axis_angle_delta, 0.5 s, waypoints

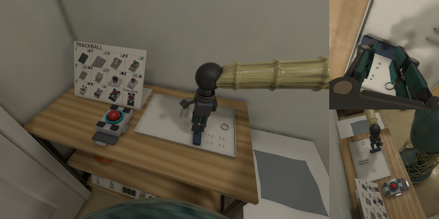R 563 6 883, 1 0 -100, 99 16 1, 34. Base. Camera 128 22 1373, 68 21 -70, 29 -96 0

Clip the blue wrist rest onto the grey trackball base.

position: -0.1 -0.9 -1.8; rotation: -0.80 0.57 -0.20 0.4
base: 0.0 0.0 0.0
